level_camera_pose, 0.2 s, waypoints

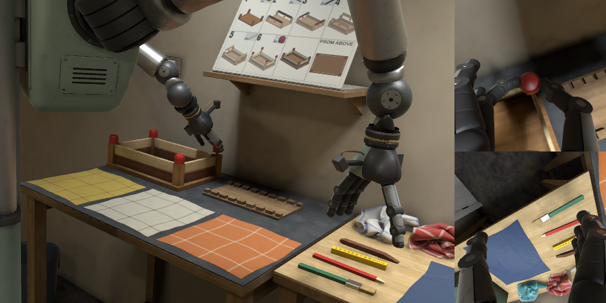R 290 312 825, 0 100 0, -47 0 88, 126, tips 0 -75 145, 23 74 147, 0 74 147, -23 74 147. L -2 361 1552, 55 73 41, 50 10 -86, 24, tips 0 21 144, 23 -78 145, 0 -21 146, -23 -78 145. Base. Camera 480, 2 24 97, 100 -9 0
R572578456500600500453500588126t500500500i500500500m500500500r500500500 L499590638555573541550510414024t500500500i500500500m500500500r500500500 B500500500

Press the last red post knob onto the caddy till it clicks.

R573578456500600500453500588126 L499591638555573541550510414010t500470485m500545473
